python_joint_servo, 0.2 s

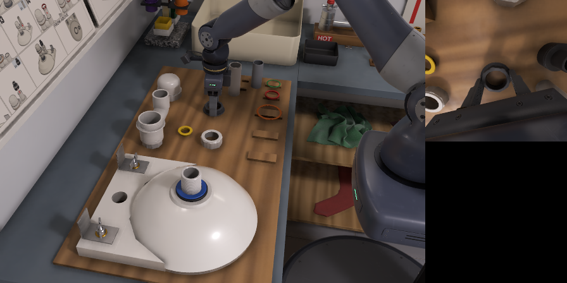R joints 25 61 69 0 50 -31, 550 -228 785, 0 0 -100, 11 -99 0, 54. Torso joints 490. Base. Camera 364 744 1494, 14 -75 -65, -98 -21 2
arm.servo_j([0.435, 1.062, 1.210, 0.000, 0.873, -0.549])
arm.gripper.move(0.054)
torso.move(0.490)
base.move(0.000, 0.000, 0.000)

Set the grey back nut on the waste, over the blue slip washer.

arm.servo_j([0.436, 1.061, 1.211, -0.001, 0.874, -0.549])
arm.gripper.move(0.045)
